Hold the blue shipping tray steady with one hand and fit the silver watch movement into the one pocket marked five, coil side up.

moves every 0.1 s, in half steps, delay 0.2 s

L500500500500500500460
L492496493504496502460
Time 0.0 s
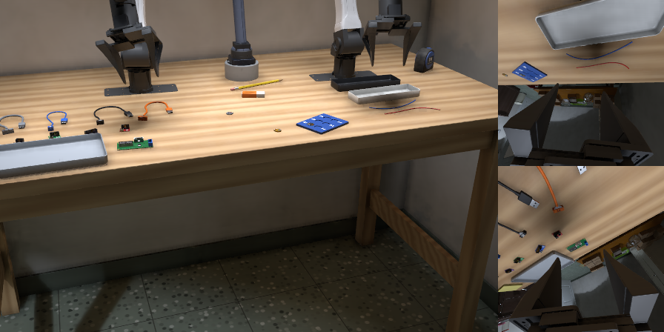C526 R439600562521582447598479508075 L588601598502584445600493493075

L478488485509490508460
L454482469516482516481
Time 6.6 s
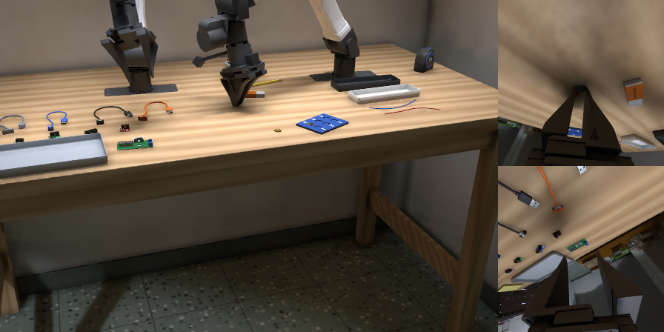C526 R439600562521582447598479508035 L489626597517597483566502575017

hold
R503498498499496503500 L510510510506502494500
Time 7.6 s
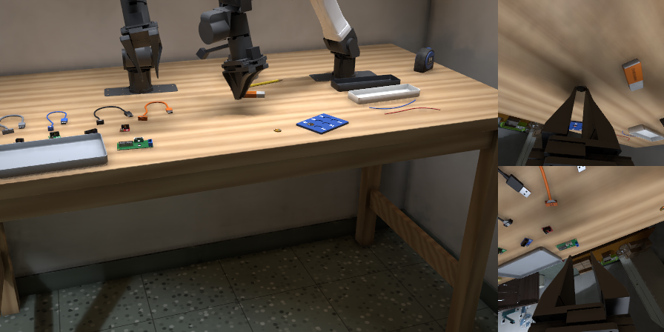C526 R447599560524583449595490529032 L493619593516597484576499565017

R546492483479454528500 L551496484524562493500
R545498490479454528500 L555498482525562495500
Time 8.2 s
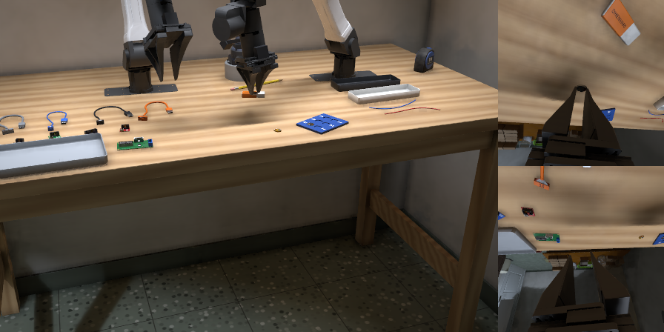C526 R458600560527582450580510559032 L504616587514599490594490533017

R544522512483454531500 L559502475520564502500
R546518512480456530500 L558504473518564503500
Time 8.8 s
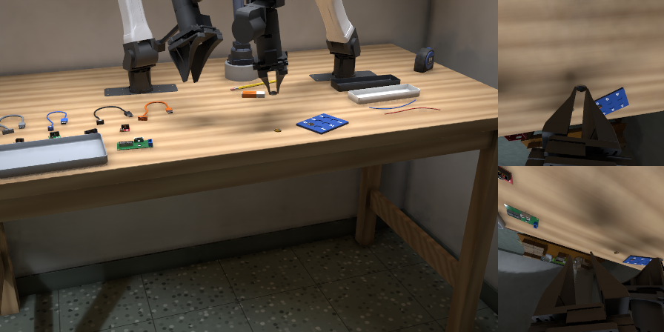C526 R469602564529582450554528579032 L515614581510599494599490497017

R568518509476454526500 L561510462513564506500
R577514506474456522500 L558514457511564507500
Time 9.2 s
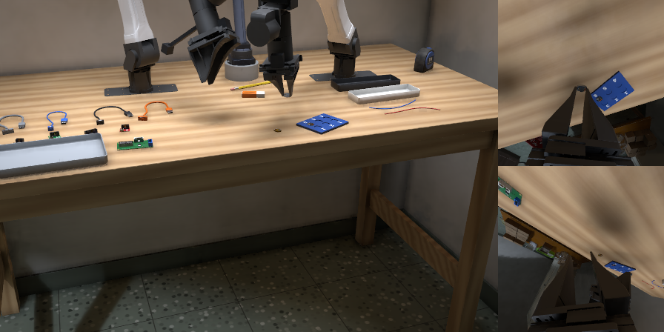C526 R479604568532580450532541586032 L523614576507600497596493471017

R607496498468456516500 L551526445503566510500
R618492497467456514500 L551532452503562510500
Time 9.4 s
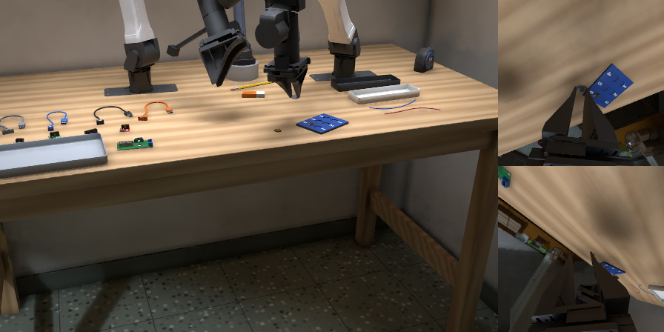C526 R485606570533580450520546587032 L528615573505600497591494459017

R626494499466456513500 L551542464508558509500
R635498506468454512500 L543548475508550507500
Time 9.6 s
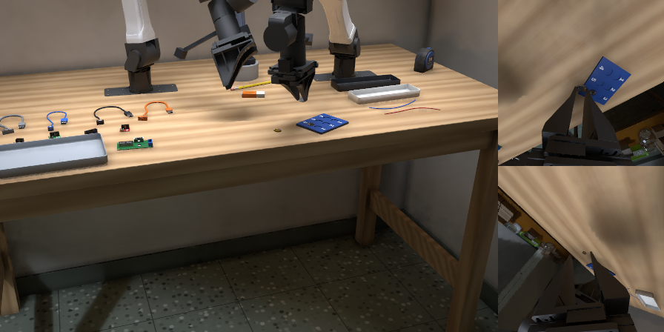C526 R493608571535579450504552585032 L533616569503600498583497444017

R640504514468454512500 L534550483507538505500
R645504520468456512500 L523548491508528502500
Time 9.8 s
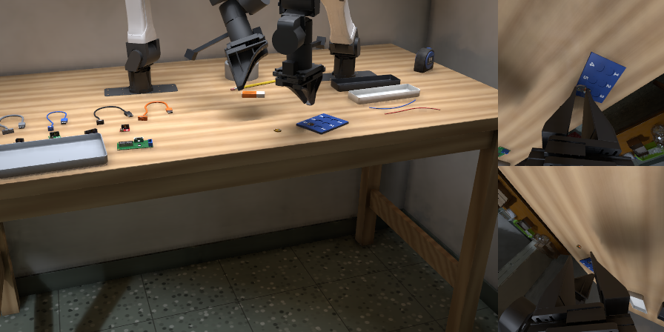C526 R502608572538577449493557582032 L537617566501600498576498435017

R650506524468456512500
R645506527469460511500
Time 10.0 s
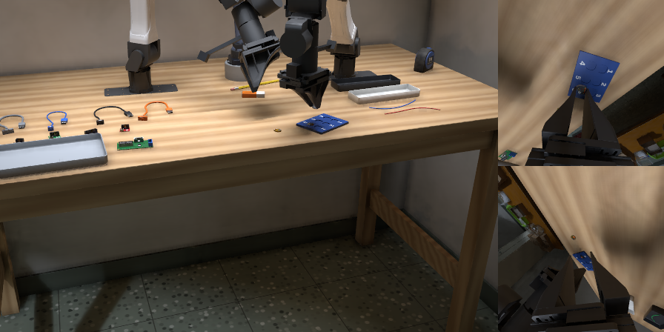C526 R509609574540576449485560578032 L539619565500600499571499430017

R631506526473466509500
R605506522476472507500 L503520501
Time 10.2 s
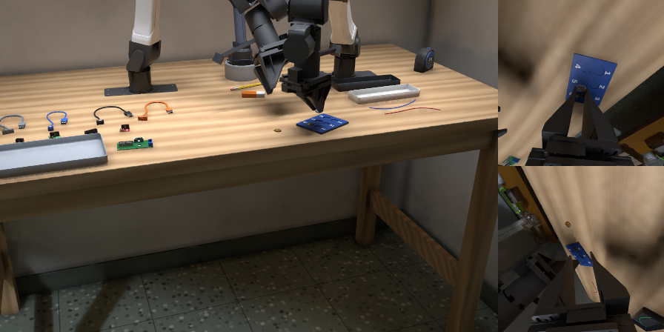C526 R521611577544574449472565571032 L540621565500600500567500426017

R576506516480480505500
R551504508
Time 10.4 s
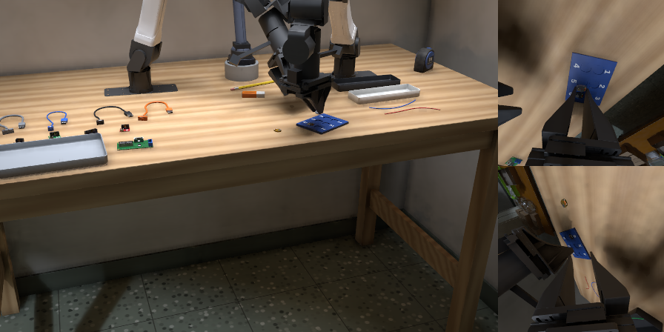C526 R531612580547573450464568564032 L540621564500600500566500425017

hold
hold
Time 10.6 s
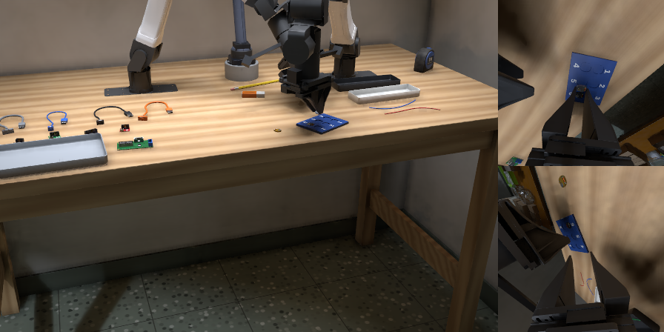C526 R535613581548572450461569561032 L540621564499600500566500425017

R515496494
hold
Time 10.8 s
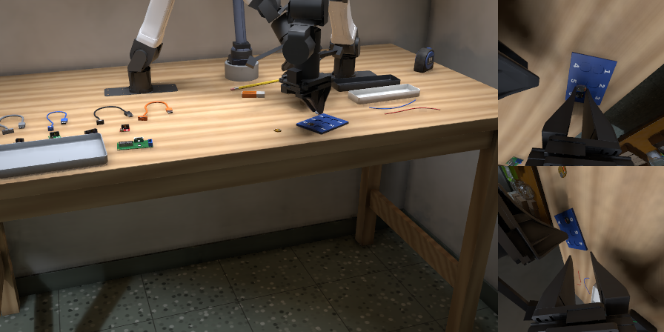C526 R537614582549571449458570558032 L540621564499600500566500425017

hold
R530510485496498498468 L504524502
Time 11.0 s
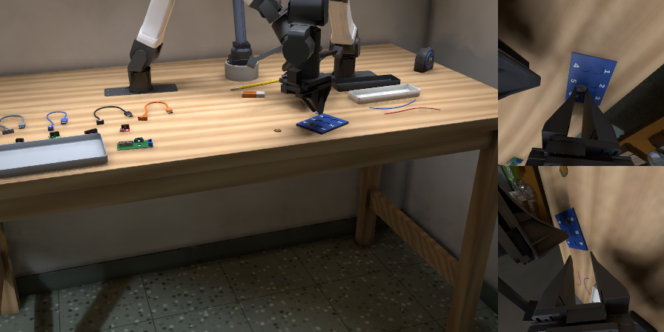C526 R537614582549571449458570558032 L540621564499600500566500425017

R549522472497498495500 L505528504
R561532465 L506532503505500501500
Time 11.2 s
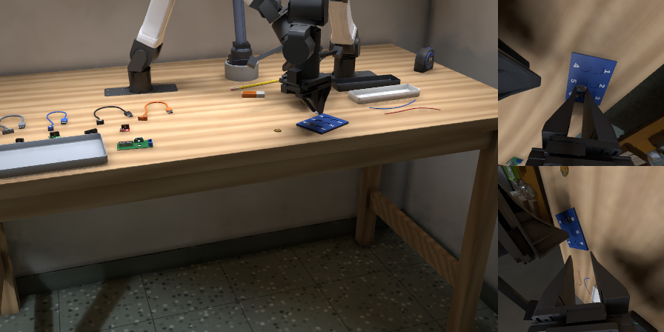C526 R537613582549571449459570558032 L540621564499600500566500425017

R565538465499496494500 L507532505
R557536467499496494500 L508530502
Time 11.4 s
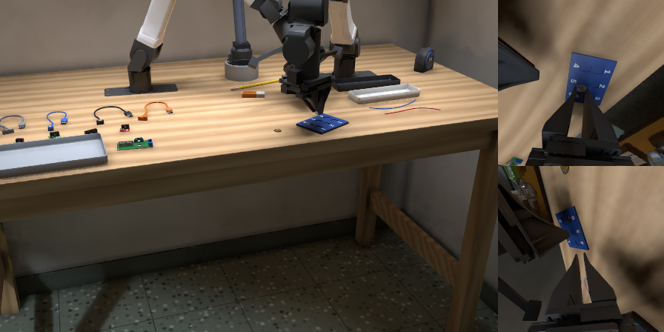C526 R539614581549570448459571557000 L540621564499600500566500425017

R551532473 L508530502
R546526480499494494500 L507526500
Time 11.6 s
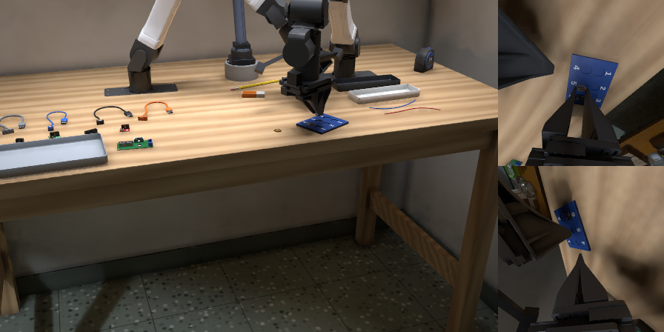C526 R543617579549570448459571557000 L540622565499600500566501425017

R539520484 L506522499
R531520489 L506520499503500501500
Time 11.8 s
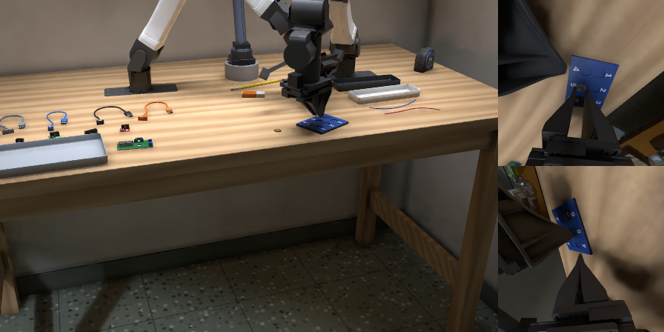C526 R546620576550569448459572557000 L541624565499600501566501425017

R523520491501496497500
R517520493502498499500
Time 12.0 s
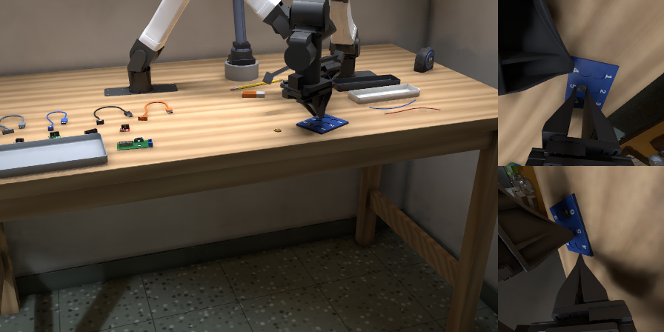C526 R548621576550569448459572556000 L541624565499600501566501425017

R510524497504498502500
R488554507509498511500
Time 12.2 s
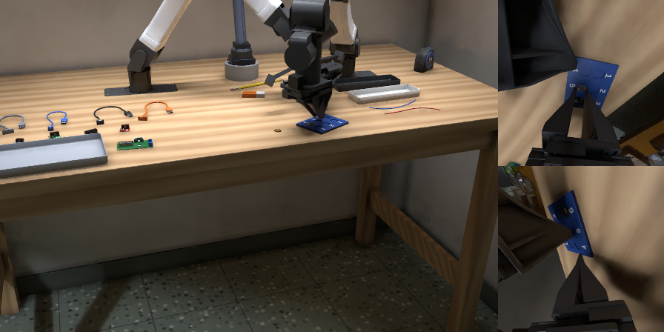C526 R549623575551569448459572556000 L541624565499600500566501425017

R467582519516500521500
R461588520517500522500
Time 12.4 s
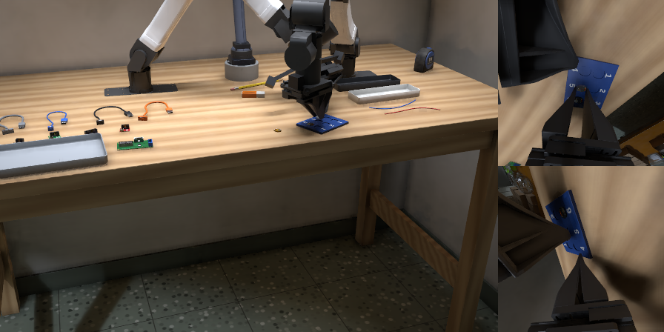C526 R549624575551569449458572556000 L541624565499600500566501425017

R457584518517500522500
hold
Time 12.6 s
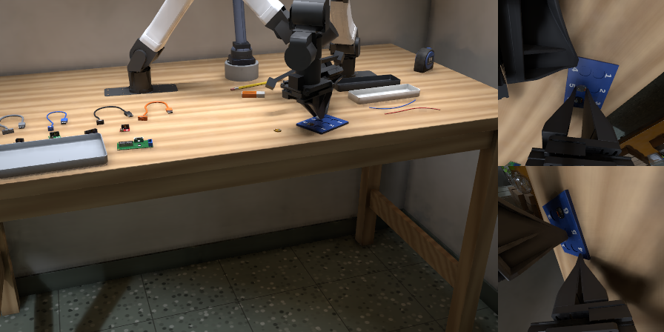C526 R549625576551570450458571556000 L541624565499600500566501425017

hold
L505522504504496500500
L505524504504492500500
hold
L506526506
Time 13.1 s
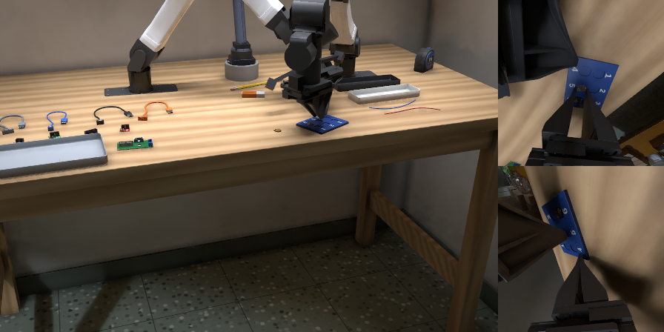C526 R549625576551570450458571557000 L541624565499600500566501425017

L506532506
L506538506505494501500
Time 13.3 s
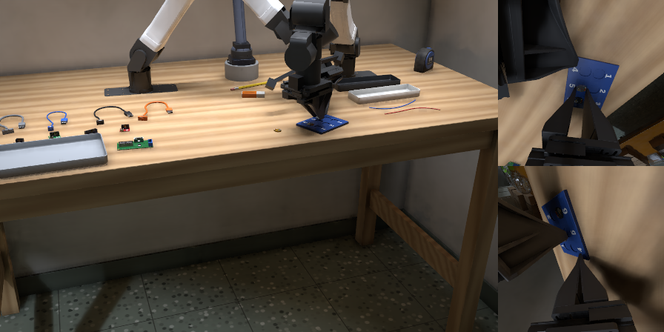C526 R549625576551570450458571557000 L541624565499600500569501427017

L506538506
L502536503505496501500
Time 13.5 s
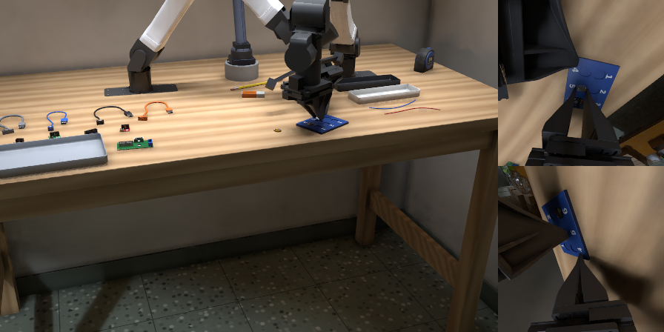C526 R549625576551570450458571557000 L541625565499600501567501426017

L494528501505498501500
L483522498
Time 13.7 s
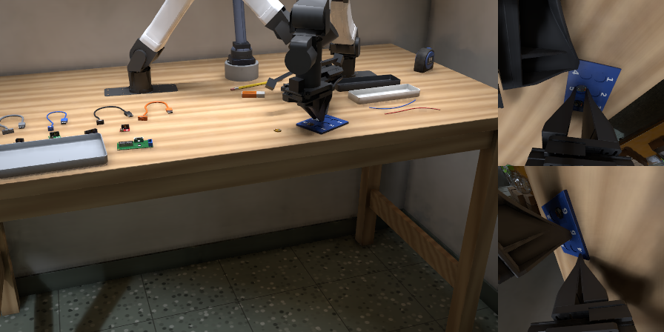C526 R549625576551570450458571557000 L541626565499600501567501426017

L475518493503500505500
L471516489501500506500
L471514486498500508500
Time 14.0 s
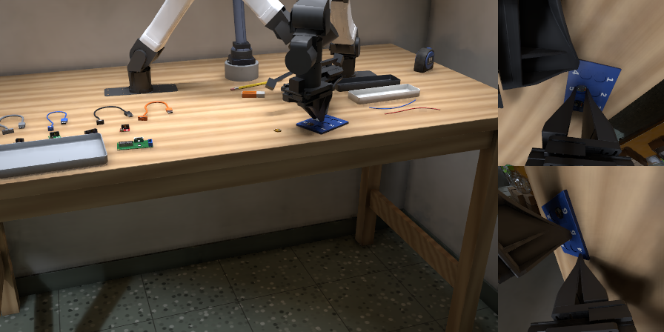C526 R549625576551570450458571557000 L541626565499600501567501426017

L470514487
L472514488498500508500
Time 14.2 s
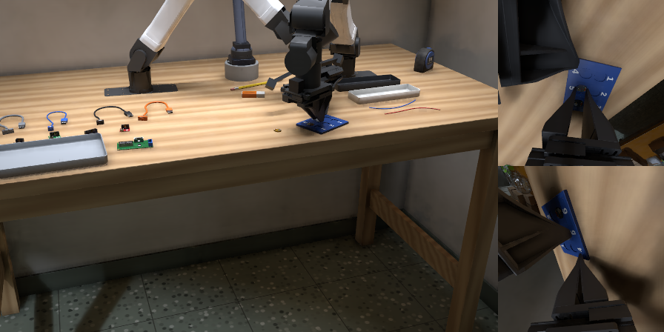C526 R549625576551570450458571557000 L540626565499600501567502426017

hold
L474514492
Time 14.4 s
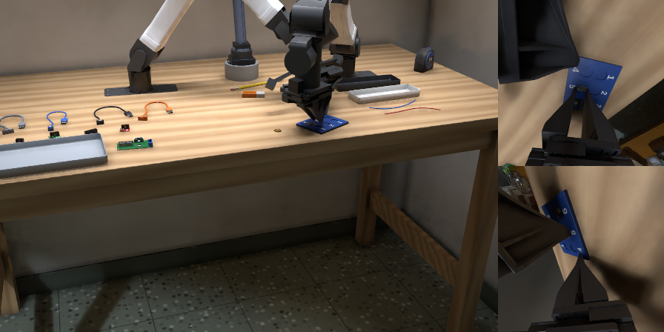C526 R549625576551570450458571557000 L539626564498600501567502426017

hold
L474514492500500507510
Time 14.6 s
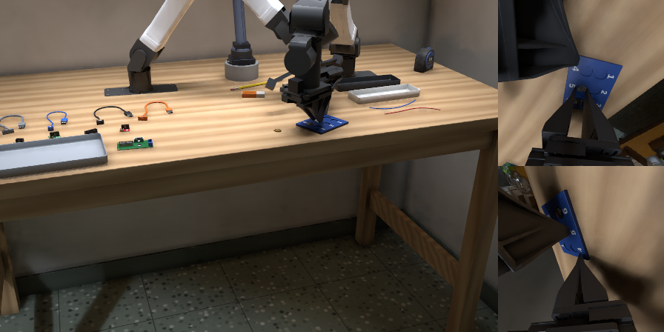C526 R549625576551570450458571557000 L539626564498600501567502426017

L474514492500500507508
hold
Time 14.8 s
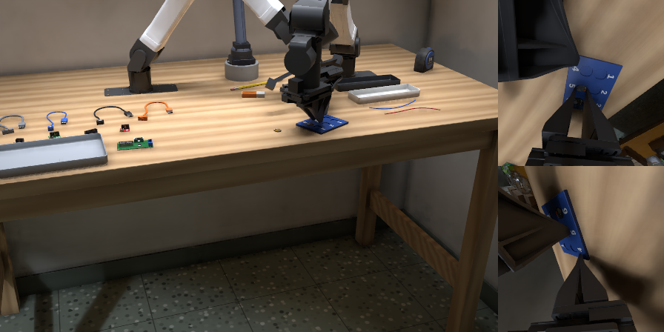C526 R549625576551570450458571557000 L539626564498600501567502426018

hold
L483510494
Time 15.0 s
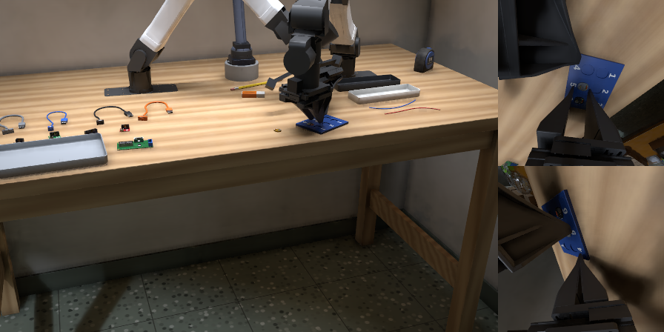C526 R549625576551570450458571557000 L538626564497600501567503426025

L487492498499500503500
L492474502
L495466503498500501500
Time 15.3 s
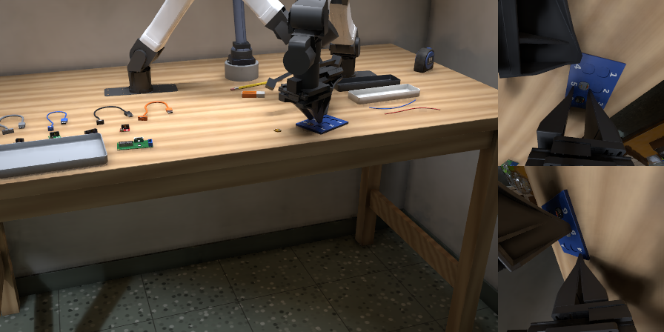C526 R549625576551570450458571557000 L538626564496600501567503426025

L495466503
L495468503
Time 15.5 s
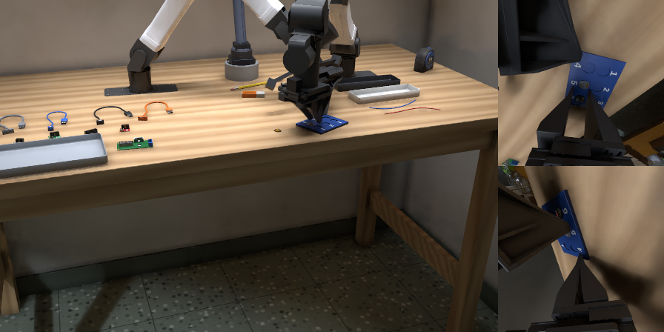C526 R549625576551570450458571557000 L538625564496600500567503426025

hold
hold
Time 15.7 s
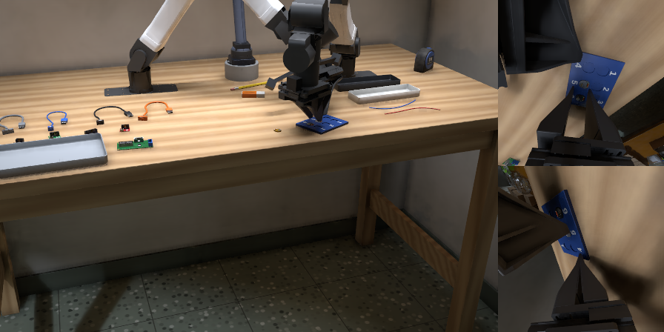C526 R549625576551570450458571557000 L538624564497600501567503426025

hold
L508488498497500502475
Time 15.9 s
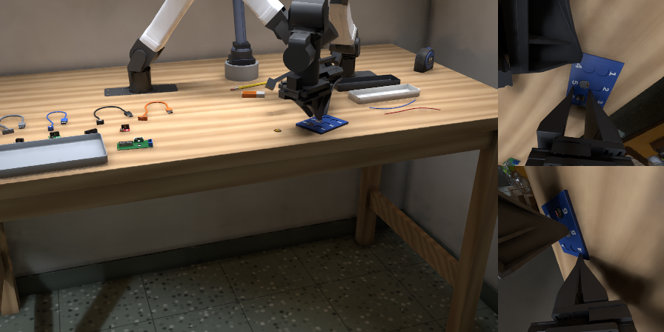C526 R549625576551570450458571557000 L538624565497600502567503426025

L521496497
L524500498
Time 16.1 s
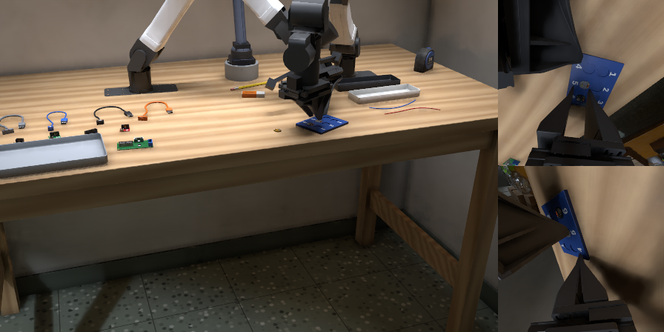C526 R549625576551570450458571557000 L538624565497600502567503426021

L519504501
L514514496498502501500
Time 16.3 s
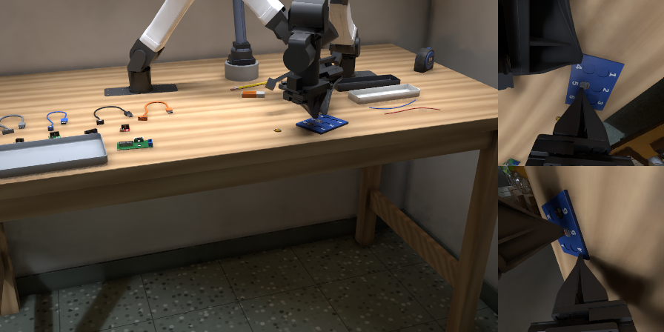C526 R549625576551570450458571557000 L540625565497600503567504426000

L508526498501502502500
L505538501505502501500
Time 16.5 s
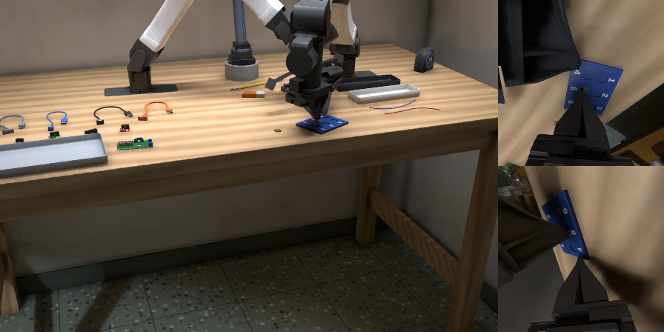C526 R549625576551570450458571557000 L541626566497600503567504426000

L504546507507500500500
L504546507
R461574516515500522500 L506540506507500500500
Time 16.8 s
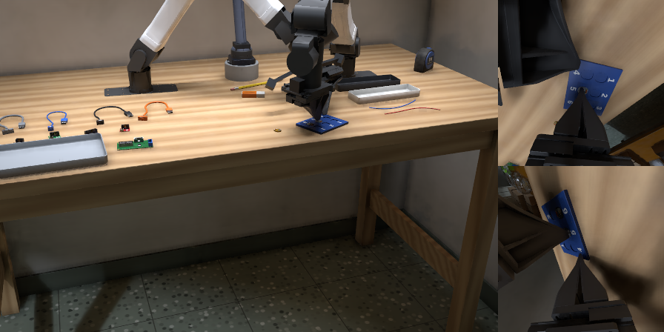C526 R549625576551570450458571557000 L541626566497600503567504426000

R472536507509502511500 L503506498501500502500
R484494500505502501500 L502470492495500503500
R487472498502502496500 L501448490
R492458498503502494500 L501432490
R493456500502502492500 L501434490
hold
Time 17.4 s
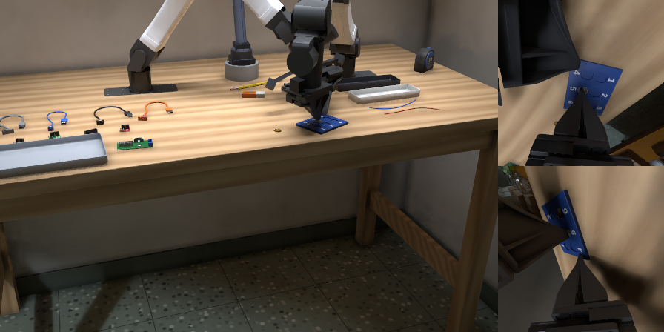C526 R549625576551570450459571557000 L541625566497600503567504426000

hold
hold
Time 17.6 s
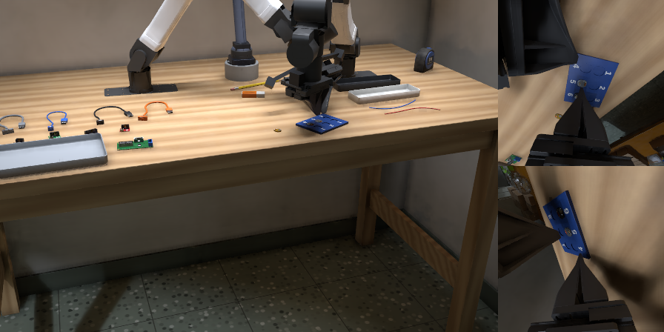C526 R549623576551570450459571557000 L540621564496600501567503426000

R495480499502500496530 L505476501497500502540
R492470502501502495500 L503474501495500503540
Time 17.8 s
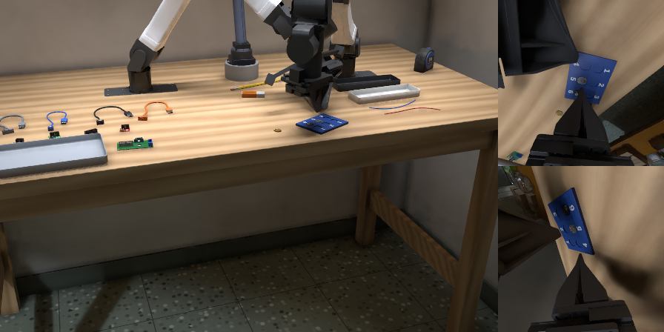C526 R549621576552569449461572557000 L540620564497600502567504426000

R475456510499502494500 L500456507493500504537
R455442521 L499438522491498505500
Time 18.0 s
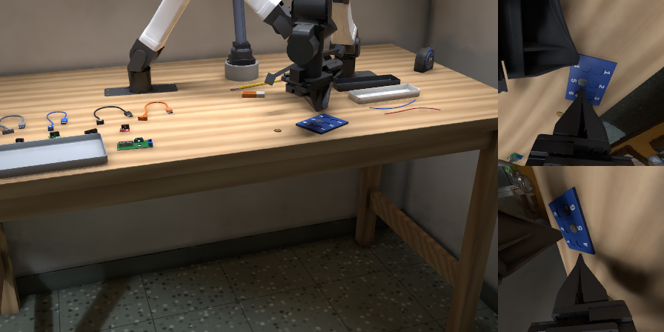C526 R549621576552569449461572557015 L540620565497600502567504426019

R427440533498502497500 L505428548
R406446538 L511426575497498502500
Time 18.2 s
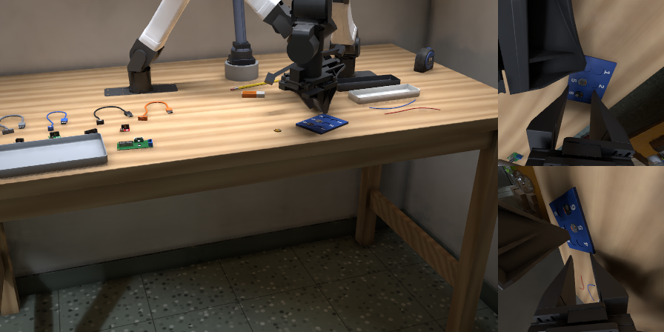C526 R549620576553568449461572557030 L540619565497600502567504426046

R399460542498504501500 L518440587501498502500
R399476537 L519456586504498500500
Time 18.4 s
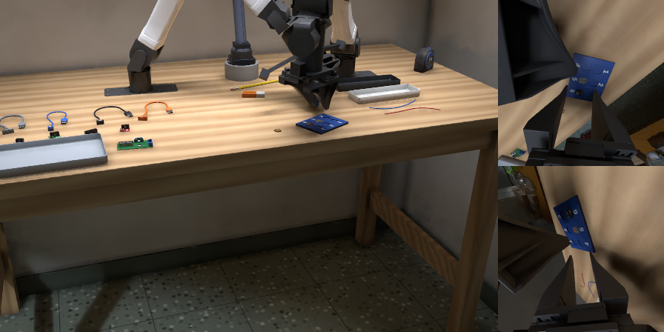C526 R544616577553568450462573557030 L540616566496600500567503426046

R403494519499508510500 L530474575508498493500
R409508502 L540486562509498488500
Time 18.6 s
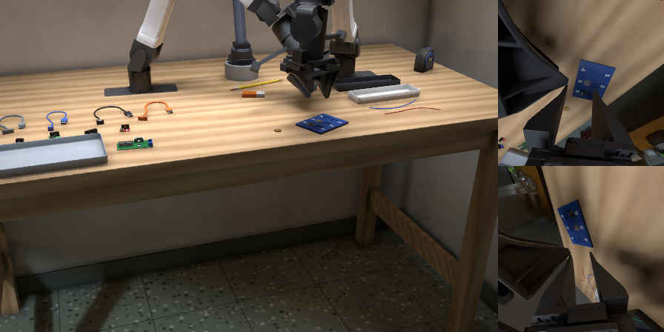C526 R540612582556566451463574556030 L540610572493600499567504426046

R418516485 L550492547
L557492539510500478500
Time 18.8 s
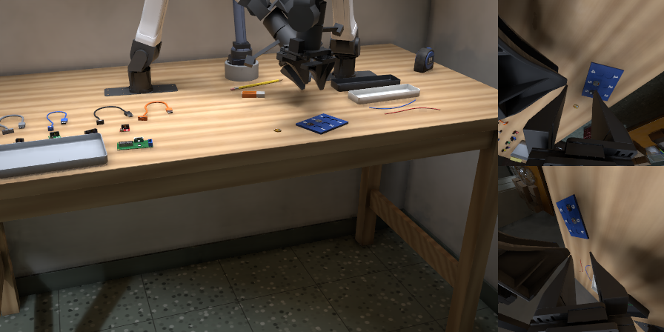C526 R536609586560565453463574556030 L538608577488599499567507426046

hold
hold
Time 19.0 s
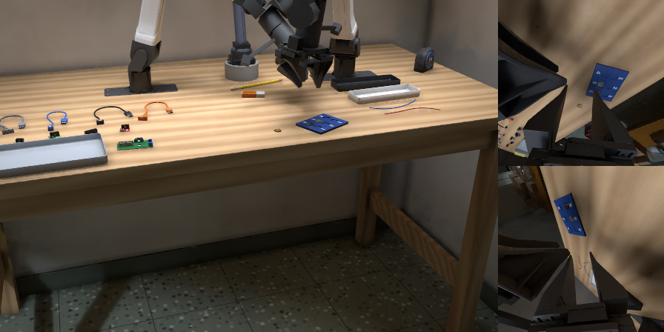C526 R535609588562565455463574556030 L537608578485599498567509427046

hold
hold
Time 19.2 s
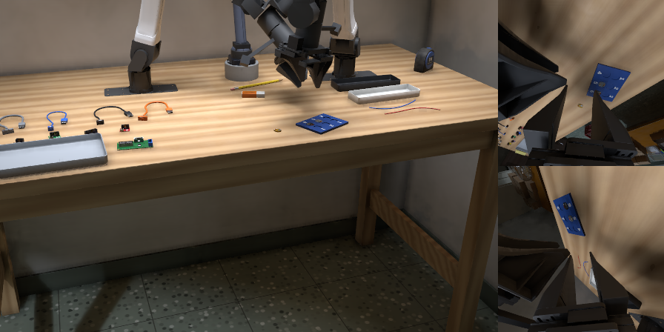C526 R535609588562564455463574556030 L536608578485599498567509427046

hold
hold
